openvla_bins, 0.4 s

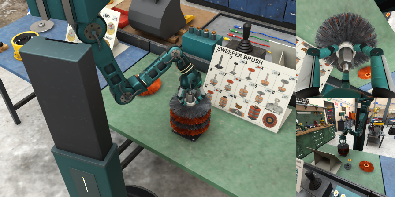R 189 4 1521, 8 75 66, -89 -25 39, 46, tips 0 -30 152, 28 16 152, -27 16 152. Base. Camera 1217, -7 -74 -66

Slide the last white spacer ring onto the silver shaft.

128 128 128 128 128 128 96 128 109 133 149 140 136 107 140 136 128 128 128
